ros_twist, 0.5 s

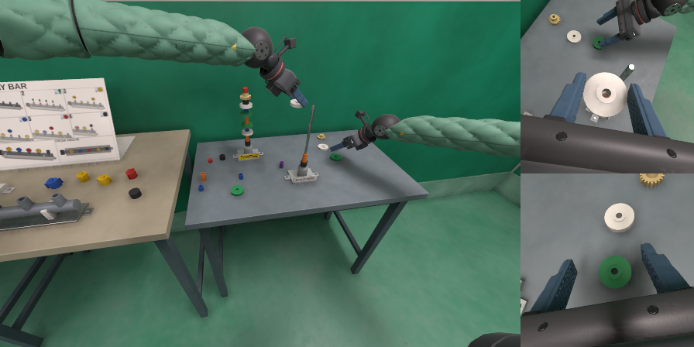R 831 -496 74, 63 33 -71, 46 -89 0, 76. L 755 -253 317, 16 -69 -71, -97 -23 0, 49. Camera 146 -20 545, 76 -13 -64, -18 -98 0

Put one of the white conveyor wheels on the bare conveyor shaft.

right_twist: {linear: {x: 0.001, y: 0.000, z: -0.001}, angular: {x: 0.00, y: 0.00, z: 0.00}}
right_gripper: {position: 0.076}
left_twist: {linear: {x: -0.030, y: -0.087, z: 0.011}, angular: {x: 0.00, y: 0.00, z: 0.00}}
left_gripper: {position: 0.036}
